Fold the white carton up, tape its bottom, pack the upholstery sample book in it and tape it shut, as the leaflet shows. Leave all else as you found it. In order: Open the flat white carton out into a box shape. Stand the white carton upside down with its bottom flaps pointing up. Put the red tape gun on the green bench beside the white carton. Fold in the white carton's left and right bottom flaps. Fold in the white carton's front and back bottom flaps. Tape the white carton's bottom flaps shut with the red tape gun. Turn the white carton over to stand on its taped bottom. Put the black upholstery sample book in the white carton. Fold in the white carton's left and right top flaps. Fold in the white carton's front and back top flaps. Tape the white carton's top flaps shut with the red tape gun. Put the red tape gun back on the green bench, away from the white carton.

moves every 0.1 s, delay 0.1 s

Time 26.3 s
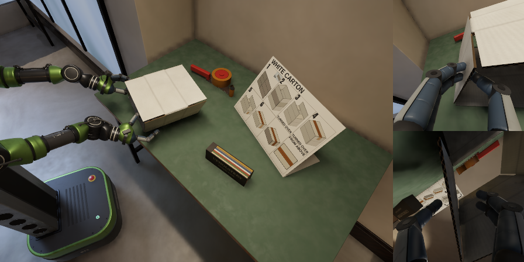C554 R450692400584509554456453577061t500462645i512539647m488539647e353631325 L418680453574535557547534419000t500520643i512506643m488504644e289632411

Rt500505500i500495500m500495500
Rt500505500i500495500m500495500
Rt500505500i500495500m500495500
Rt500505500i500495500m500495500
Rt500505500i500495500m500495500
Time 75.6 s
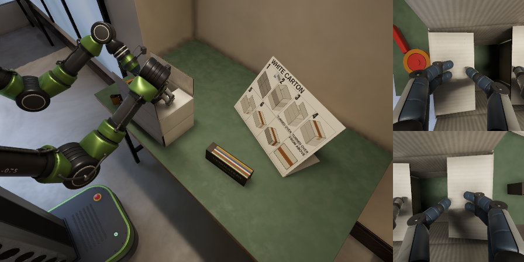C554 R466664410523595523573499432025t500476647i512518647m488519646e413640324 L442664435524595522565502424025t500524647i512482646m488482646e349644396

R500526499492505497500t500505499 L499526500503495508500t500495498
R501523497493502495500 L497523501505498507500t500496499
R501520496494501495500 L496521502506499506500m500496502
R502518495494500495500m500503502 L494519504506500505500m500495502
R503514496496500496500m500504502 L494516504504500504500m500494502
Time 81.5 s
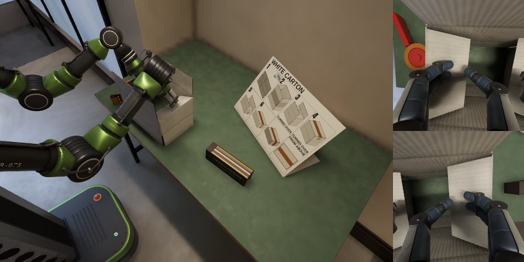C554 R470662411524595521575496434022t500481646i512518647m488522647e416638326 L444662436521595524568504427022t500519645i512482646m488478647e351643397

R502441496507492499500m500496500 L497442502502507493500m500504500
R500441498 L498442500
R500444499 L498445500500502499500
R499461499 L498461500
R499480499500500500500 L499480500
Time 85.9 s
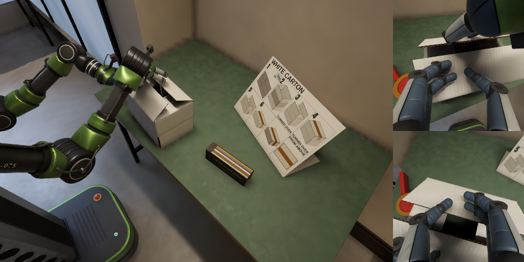C554 R460652428541574552585489449019t500480646i512518647m488516646e406643323 L436655423573561530538500408018t500519645i512477648m488491642e320652379

R501513486510498486500 L496517508i500504499m500482507
R501512488511497485500m500502501 L497515506i500505498m500481507
R500512490511498485500m500504501 L498511504m500481506
R498512493510498485500t500501500m500503501 Lm500482505
R497512494510498485500
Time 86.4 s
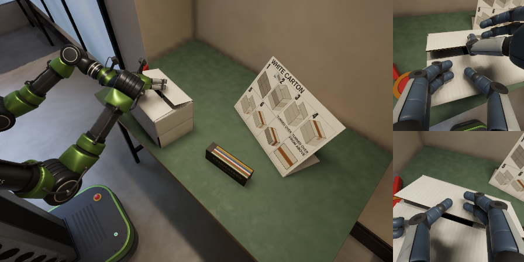C554 R460656424553554565583479449020t500480646i512518647m488516646e398649310 L434659426573561531538500408020t500519645i512481647m488483646e319652379

R496512495510498485500 Li500501500
R497513496510497486500 Lm500484503
R497514497511497487500
R498515498512496488500
R498514498512496489500
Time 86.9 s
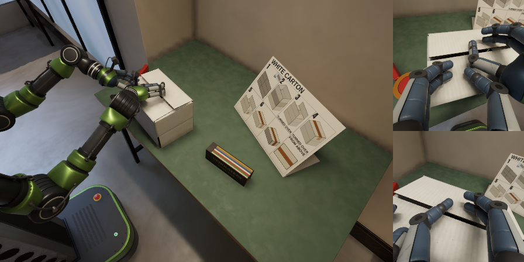C554 R459660422559531574580471448019t500482645i512518647m488517646e391651301 L435659426573561531538500408020t500519645i512482647m488481647e319652379

R499511498508497492500
R500507499t500499500
Lm500488503
Rt500498500
Lm500489503
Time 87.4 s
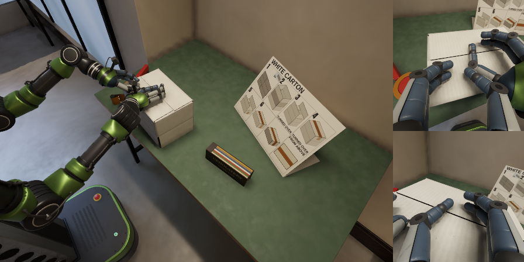C554 R458661422559519578579470447019t500482645i512518647m488517646e390652299 L435659426573561531538500408021t500519645i512482647m488480647e319652379

L497502502
L490489511m500490503
Rt500498501 L483476521498499502500t500501500i500499500m500489503
Rt500497501 L482471530496496504500m500498500
L484478533493493507500t500503500i500497500m500505498
L489492535491490510500i500497500m500508497
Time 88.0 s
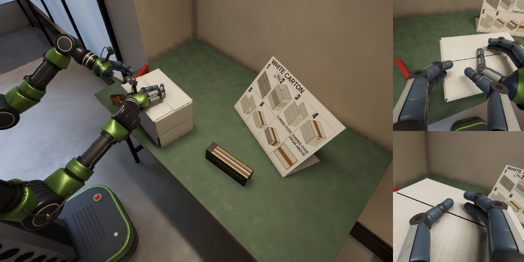C554 R458661422559519579580470448018t500482645i512518647m488517646e390652299 L429652435570565531542498409027t500520646i512481647m488472649e323652382

L492503535489488512500t500504500i500496500m500504498
Rt500496501 L494511536488487513500
L494515536488486513500t500504500i500496500m500498499
L494517537488486513500
Rt500496501 L493519537488485513500t500504500i500496500m500497500
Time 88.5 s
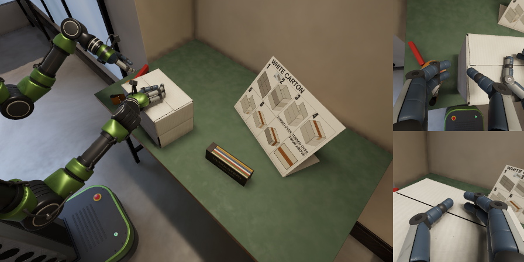C554 R458661422559519579580470448019t500482645i512518647m488517646e390652299 L426656449553580529557492418032t500525646i512476647m488476647e331650391

L494521537487485512500i500497500m500497500
Rt500495501 L494523537488485512500t500504500i500496500m500496500
L494525537488486512500
L493526537488486512500t500503500i500496500m500496500
L493528537488485512500t500503500
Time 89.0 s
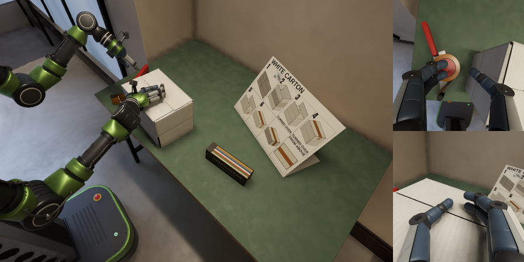C554 R458661422559519578580470447019t500481645i512518647m488517646e390652299 L422667467529594520577490436042t500530646i512471647m488471647e340645405

L493530537488485512500t500504500i500496500m500496500
L494532537488485512500i500496500
L494534538489485512500t500503500i500496500m500496500
Rt500495501 L494539538489485512500t500503500i500496500m500496500
L494540535490486512500m500497500
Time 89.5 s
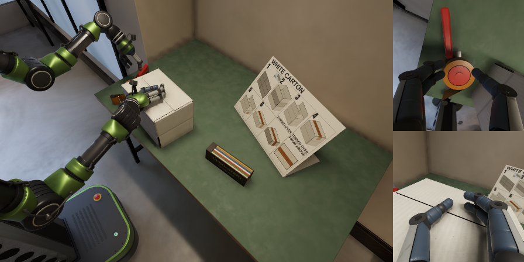C554 R458661422559519578580470447019t500481645i512518647m488517646e390652299 L419680482510599508589495455051t500534646i512466647m488467646e346639415

L495529524493490508500t500502500
L498514512
hold
hold
hold
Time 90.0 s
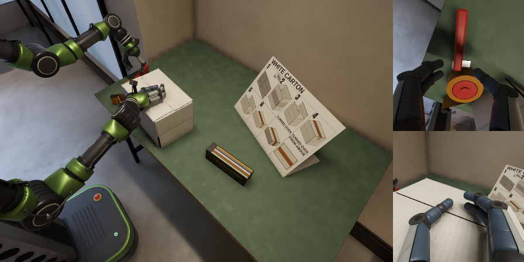C554 R458661422559519578580470447019t500481645i512518647m488517646e390652298 L417690490500600500594500465055t500536646i512464647m488465646e351631425

L499519501
L499537503500499500500
L499544503
Rt500495502 L499535502
L499520500
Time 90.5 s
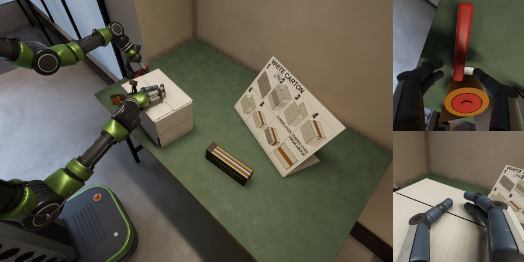C554 R458661422559519578580470447019t500481645i512518647m488517646e390652299 L417701491500600499594500466055t500536646i512464647m488465646e352629427

L499509499
hold
Lt500496500i500504500m500504500
Rt500494501 Lt500495500i500505500m500505500
Lt500495500i500505500
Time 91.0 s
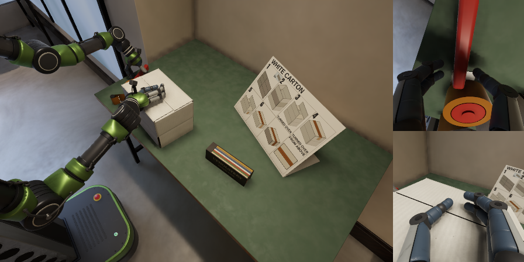C554 R458661422559519578580470447019t500481646i512518647m488517646e390652298 L417705491500600500594500466050t500534646i512467647m488467646e352629428

Lt500495500i500505500m500505500
Lt500495500i500505500m500505500
Lt500495500i500505500m500505500
Lt500495500i500506500m500505500
Lt500495500i500506500m500505500
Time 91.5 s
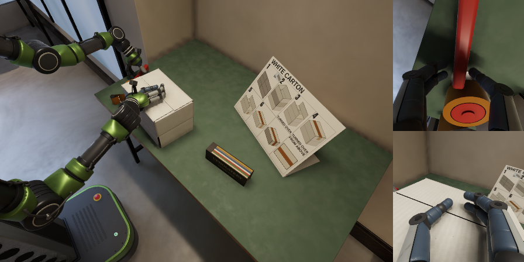C554 R458661422559519578580470447020t500481646i512518647m488517646e390652298 L417705491500600500594500466036t500527646i512474647m488474646e352629428

Lt500495500i500506500m500505500
Lt500495500i500506500m500505500
Lt500495500i500506500m500505500
Rt500495501 Lt500495500i500506500m500505500
Lt500499500i500506500m500505500
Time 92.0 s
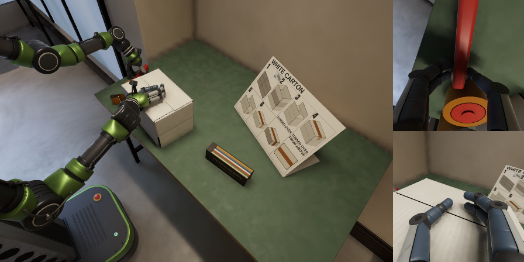C554 R458661422559519578580470447020t500481646i512518647m488517646e390652298 L417705491500600500594500466021t500520646i512482647m488481646e352629428

Lt500501500i500506500m500505500
Li500501499m500505500
Lt500497499i500502499m500501500
Lt500488496i500507497m500505498
Lt500479492i500514495m500511495
Lt500475489i500519492m500517493
Lt500477489m500517493
L500496499501500500500i500520492
